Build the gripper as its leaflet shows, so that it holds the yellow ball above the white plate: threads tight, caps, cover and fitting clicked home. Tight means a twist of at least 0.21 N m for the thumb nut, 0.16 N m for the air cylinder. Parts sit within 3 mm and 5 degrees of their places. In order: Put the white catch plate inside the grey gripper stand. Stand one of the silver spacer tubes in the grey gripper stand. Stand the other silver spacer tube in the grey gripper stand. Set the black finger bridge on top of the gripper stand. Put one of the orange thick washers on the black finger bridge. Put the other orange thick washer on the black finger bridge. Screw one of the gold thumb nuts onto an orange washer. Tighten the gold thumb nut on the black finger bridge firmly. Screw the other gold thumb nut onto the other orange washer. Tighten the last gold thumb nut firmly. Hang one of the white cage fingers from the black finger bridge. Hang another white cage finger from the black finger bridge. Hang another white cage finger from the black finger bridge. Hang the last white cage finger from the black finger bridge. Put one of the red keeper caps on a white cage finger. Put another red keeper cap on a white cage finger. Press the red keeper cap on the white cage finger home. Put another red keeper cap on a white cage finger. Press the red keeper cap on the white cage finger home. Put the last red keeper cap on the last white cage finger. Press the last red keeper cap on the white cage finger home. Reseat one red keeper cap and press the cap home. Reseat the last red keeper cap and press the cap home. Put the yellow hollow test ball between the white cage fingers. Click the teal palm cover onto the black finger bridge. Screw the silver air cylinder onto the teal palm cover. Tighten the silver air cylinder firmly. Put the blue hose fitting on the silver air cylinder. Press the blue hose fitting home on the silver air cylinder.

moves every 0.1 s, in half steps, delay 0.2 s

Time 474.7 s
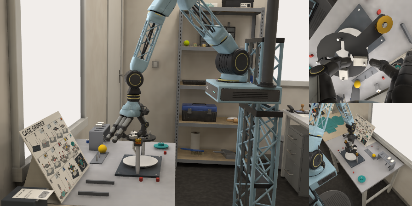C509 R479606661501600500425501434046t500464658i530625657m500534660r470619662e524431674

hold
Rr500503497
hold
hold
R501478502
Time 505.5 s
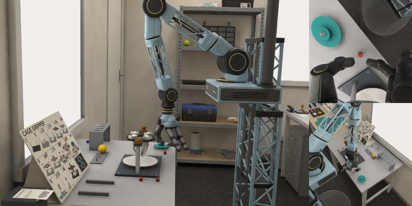C509 R520631721500600501568501426029t500473658i530618663m500525660r470625657e499449704

R495530496e480532500
R496534498i500505496e478538494
R499534498i500506495e480538490
R502532499e481538492
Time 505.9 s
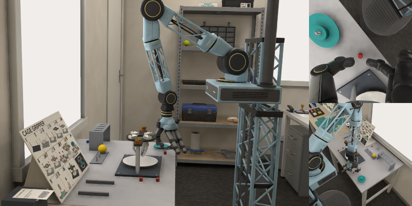C509 R519637721500600501567501426029t500472658i530616665m500525660r470625657e495455703

R500528500i500505496e484532492
R498520501i500505496e488524494
R500512500i500505496e495514496
Ri500503497e499506498
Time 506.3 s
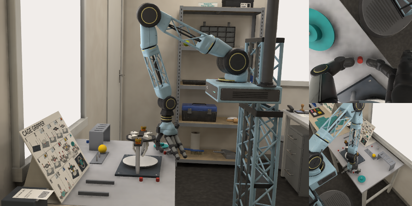C509 R519643721500600501568501426029t500472658i530622660m500525660r470625657e492462702

hold
hold
hold
Rt500503500m500497501
Rt500505500m500496501
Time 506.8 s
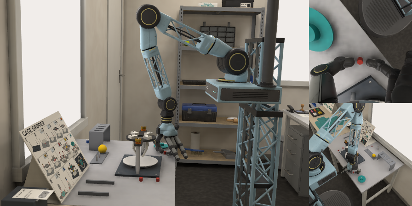C509 R520643721500600501568501426028t500473658i530624657m500524659r470625657e492462702

hold
Rt500504500m500496500
Rt500503500m500496500
Rt500503500m500496500
R501502502t500503500m500496501
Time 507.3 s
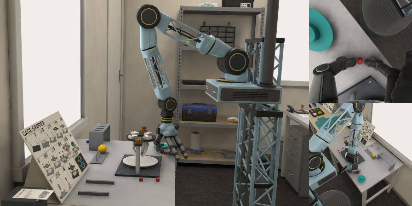C509 R520643721500600501568501426018t500478658i530624657m500519659r470625657e492462702

Rt500503500m500496501
Rt500500501m500499501
R498492501t500505497i500497503m500491495r500498502
R497472502t500511493i500493506m500482489r500494505
